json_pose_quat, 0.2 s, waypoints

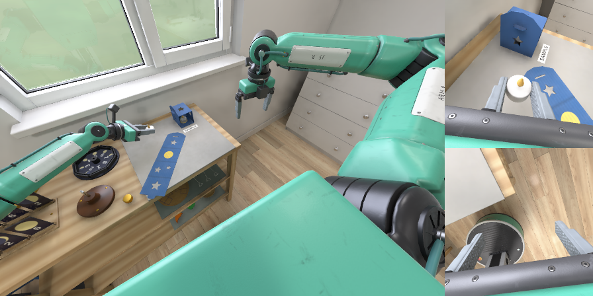R 479 -370 225, 0 0 -100, -10 -100 0, 110. L 738 9 92, 33 -78 -53, -92 -40 1, 36. Base. Camera 122 -39 569, 56 -31 -77, -49 -87 0
{"right": {"position": [0.479, -0.370, 0.225], "rotation": [0.002, 0.999, -0.048, -0.001], "gripper": 0.110}, "left": {"position": [0.738, 0.009, 0.092], "rotation": [0.269, 0.732, -0.479, 0.403], "gripper": 0.036}, "base": [0.000, 0.000, 0.000]}

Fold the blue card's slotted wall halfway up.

{"right": {"position": [0.519, -0.321, 0.214], "rotation": [0.003, 0.996, -0.087, 0.003]}, "left": {"position": [0.679, 0.029, 0.095], "rotation": [0.295, 0.704, -0.517, 0.387], "gripper": 0.032}}
